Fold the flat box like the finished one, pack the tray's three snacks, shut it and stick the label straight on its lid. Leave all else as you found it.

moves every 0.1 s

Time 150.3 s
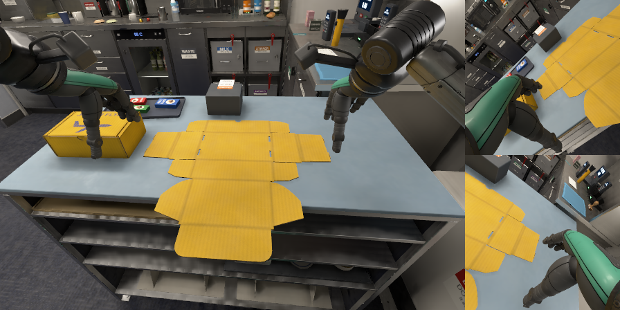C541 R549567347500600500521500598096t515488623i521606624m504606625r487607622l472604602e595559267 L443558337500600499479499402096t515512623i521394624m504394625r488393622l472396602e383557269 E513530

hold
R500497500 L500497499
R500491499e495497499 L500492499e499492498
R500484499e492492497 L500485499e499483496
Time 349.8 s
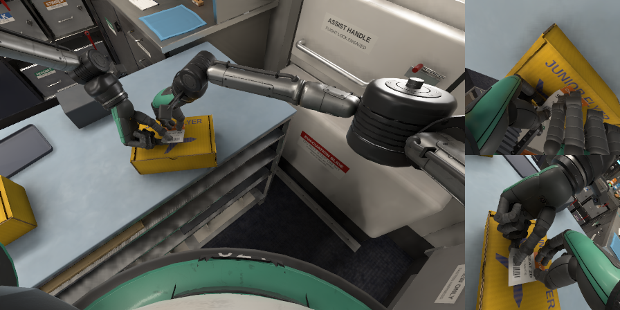C558 R459618348502600499409502542010t515534624i523558625m506559624r490540566l478539560e553556299 L456616336589542483545418536000t516459624i517445625m506455565r490458557l478458552e402515296 E504556

Ri502509502 Lt500507500i499493500m500500501r500500501l501501501
Rt502500501i502509503 Lt500509500i499490500m500500502r500500503l501502503
Ri502509503m500506504 Li498489500m500503505r500500504l500500503
Ri502509503m500507504 Li498491500m500502505r499500504l500500503
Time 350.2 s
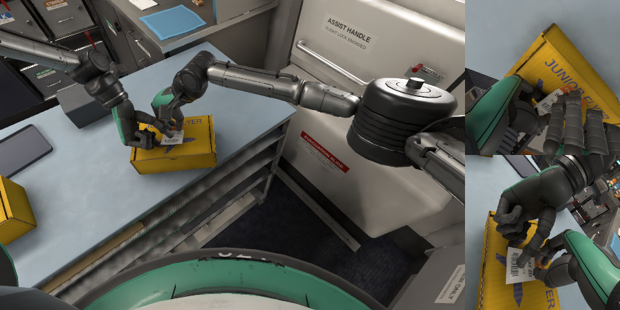C558 R459618348502600500409502542010t516535625i523559625m506559625r490540566l478539560e553556299 L456616336589542483545418536005t516468624i516438625m507457568r490458561l478459555e402515297 E504556

R502511500t501498500 Li498492500m500500503r500503504l500500503
Ri502510502 L498500500i498493501m500500502r500502504
Rt500498500 L498499500t499501500i498493501m500500502e497501498
L498499500m500500502r500500502l500500501e495502497
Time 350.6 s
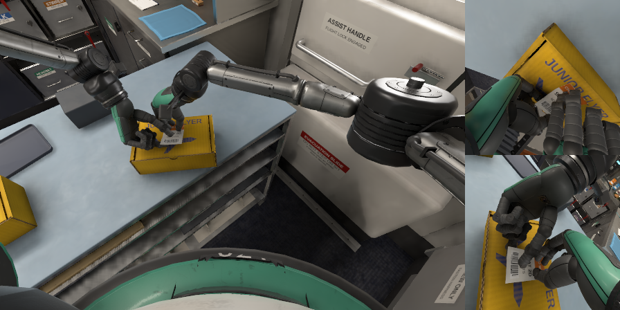C558 R459618348502600500409502542011t516533624i524560625m506559625r490540566l478539560e553556299 L456615336589542483545418536008t516469624i515435625m507457571r490460565l478460557e402515296 E504556

Rt499499500m501507503 L498498500i499495501m500500502l500500501e494503496
Rm501508503 L494498498i499497501m500500502e492501494
Rt499500500i502509502 L489499497i500503500m500500502e489503492
L483499495i500506500l500501501e484503487
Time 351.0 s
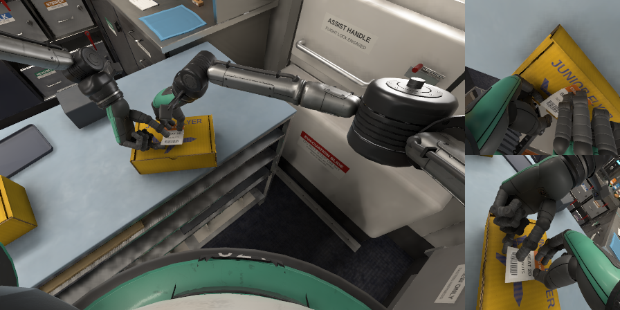C558 R459618348502600500409502542013t515533624i524561625m506560625r490540566l478539560e553556300 L453614335589542483545418536010t515469624i515432626m507457574r490460566l478460558e398516294 E504556

L477499493i501506500e482502484
L472493491l501501501
L468485491
L466479490
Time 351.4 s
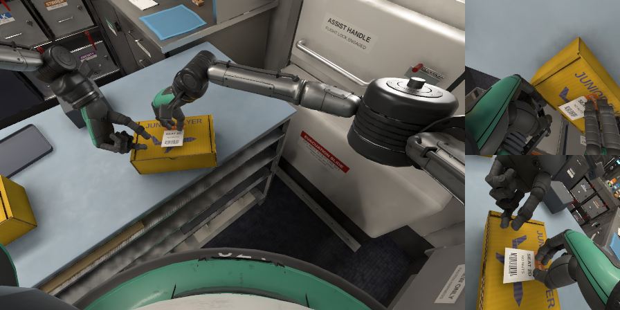C558 R459618348502600500409502542013t515533625i524560625m506560625r490540566l478539560e553556299 L444611331589542483545418536007t515469624i515437626m507457574r490460566l479461559e391515287 E504556

L465474490
Ri501509503m500508504 L465471491
L464471492t500503500i499497499
L461475492t500504500i499496499
